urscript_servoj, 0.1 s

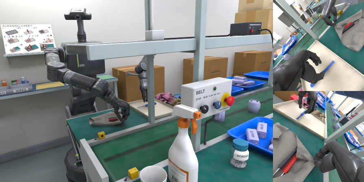R joints 83 9 -96 45 119 -49 -55, 612 15 37, 0 2 -100, 23 97 2, 0, tips 16 36 123, 23 47 124, 5 43 123, -10 43 56, -22 42 51. L joints 99 65 -119 118 45 -42 59, 462 256 61, 0 0 -100, -96 28 0, 30, tips 15 -25 124, 24 -69 125, 7 -70 125, -10 -40 66, -21 -39 60. Torso joints 246. Base. Camera 1483 -398 461, -83 48 -27, 51 86 -5
servoj([1.4496, 0.1612, -1.6835, 0.7893, 2.0762, -0.8595, -0.9558]) # right
rq_move(255) # right
set_thumb([0.016, 0.036, 0.123]) # right
set_index([0.023, 0.047, 0.124]) # right
set_middle([0.005, 0.043, 0.123]) # right
set_ring([-0.010, 0.043, 0.056]) # right
set_little([-0.022, 0.042, 0.051]) # right
servoj([1.7304, 1.1395, -2.0704, 2.0654, 0.7889, -0.7381, 1.0264]) # left
rq_move(176) # left
set_thumb([0.015, -0.025, 0.124]) # left
set_index([0.024, -0.069, 0.125]) # left
set_middle([0.007, -0.070, 0.125]) # left
set_ring([-0.010, -0.040, 0.066]) # left
set_little([-0.021, -0.039, 0.060]) # left
set_torso([0.246])
set_base([0.000, 0.000, 0.0000])

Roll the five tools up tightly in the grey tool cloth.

set_thumb([0.017, 0.049, 0.119]) # right
set_index([0.021, 0.040, 0.121]) # right
set_middle([0.005, 0.039, 0.121]) # right
set_little([-0.021, 0.041, 0.052]) # right
servoj([1.7573, 1.1075, -2.0833, 2.0606, 0.8784, -0.6601, 0.8681]) # left
rq_move(177) # left
set_ring([-0.010, -0.041, 0.067]) # left
set_base([0.000, 0.000, 0.0001])
